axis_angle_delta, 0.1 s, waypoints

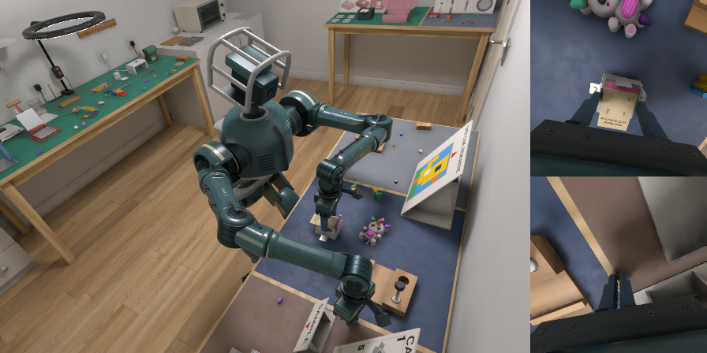R 608 -256 17, 1 0 -100, 0 -100 0, 6. L 376 -42 46, 0 -1 -100, 26 -97 1, 64. Base. Camera 799 -621 859, -60 48 -64, 70 70 -13

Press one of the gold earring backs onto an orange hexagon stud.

right position: -0.2 0.2 3.5; rotation: -0.23 0.24 0.94 0.4; gripper: 0.0
left position: -0.1 1.3 3.1; rotation: 0.84 -0.24 0.50 0.5
base: 0.0 0.0 0.0
